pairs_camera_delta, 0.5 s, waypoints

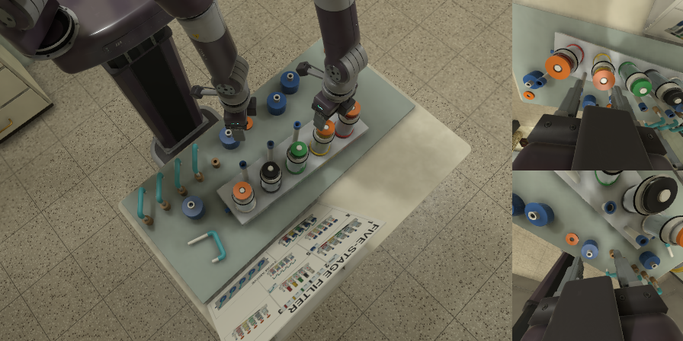R -41 -116 910, 4 32 94, -3 95 -32, 58. L 180 -135 895, 4 32 95, -72 66 -20, 55. Base. Camera 1854, -4 -32 -95

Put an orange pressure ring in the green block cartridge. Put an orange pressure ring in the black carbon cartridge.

R: position x=+7 y=-47 z=+144 rotation rx=-0.9 ry=-4.6 rz=-13.7 | L: position x=+34 y=-159 z=+105 rotation rx=-0.8 ry=-7.8 rz=-22.4 grip=+3 | base forward=+0 left=+0 turn_left=+0.0
